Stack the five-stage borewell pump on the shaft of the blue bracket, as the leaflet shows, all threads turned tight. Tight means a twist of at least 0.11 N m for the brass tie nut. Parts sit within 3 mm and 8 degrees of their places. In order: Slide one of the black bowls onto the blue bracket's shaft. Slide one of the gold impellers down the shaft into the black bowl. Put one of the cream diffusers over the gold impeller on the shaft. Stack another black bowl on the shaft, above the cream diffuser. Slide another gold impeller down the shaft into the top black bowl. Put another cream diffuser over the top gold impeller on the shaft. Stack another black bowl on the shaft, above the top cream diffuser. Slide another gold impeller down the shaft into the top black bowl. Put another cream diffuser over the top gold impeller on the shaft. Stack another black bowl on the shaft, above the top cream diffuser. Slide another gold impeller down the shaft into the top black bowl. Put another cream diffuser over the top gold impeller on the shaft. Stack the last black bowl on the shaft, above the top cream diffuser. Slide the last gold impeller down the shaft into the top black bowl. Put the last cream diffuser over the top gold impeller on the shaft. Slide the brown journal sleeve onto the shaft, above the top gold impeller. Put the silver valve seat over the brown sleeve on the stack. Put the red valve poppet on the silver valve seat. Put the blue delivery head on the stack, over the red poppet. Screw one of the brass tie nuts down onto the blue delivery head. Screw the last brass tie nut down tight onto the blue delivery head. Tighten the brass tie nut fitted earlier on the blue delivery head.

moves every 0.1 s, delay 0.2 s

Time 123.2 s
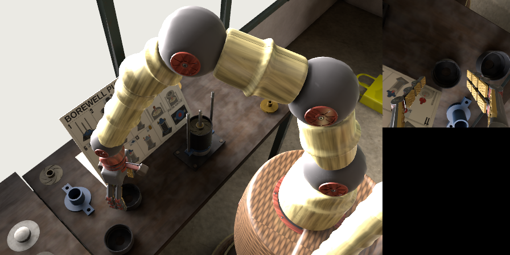C554 R443746370500600500478500403102e499588357

R501514500
R501509500
R501503500
R502500500
hold
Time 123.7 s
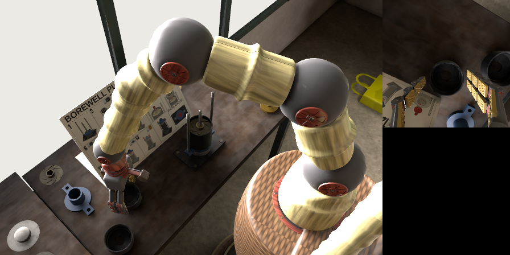C554 R443755370500600500477500403102e495594358

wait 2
R501499501500500500460
R501499500500500500460
R501498500500500500460
hold
R502498500500500500460
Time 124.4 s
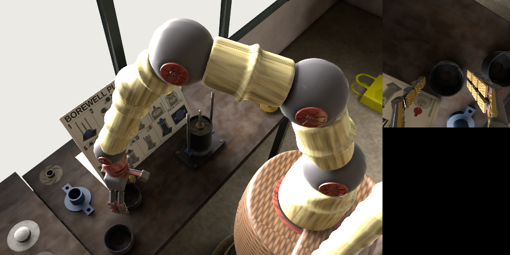C554 R443755370500600500478500403102e494595358

R502499500500500500460
R501499501500500500460
R501499501500500500490
R501499500500500500490
R501499500500500500490
